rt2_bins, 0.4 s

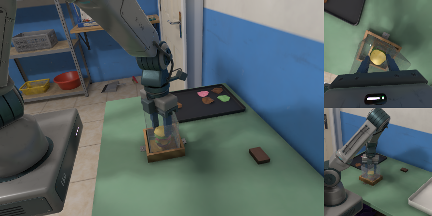R 443 40 70, 0 0 -100, 50 -87 0, 48. Base. Camera 389 -451 451, 11 84 -53, 98 -18 -9

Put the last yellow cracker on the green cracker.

0 128 128 128 128 128 128 123 128 128 128
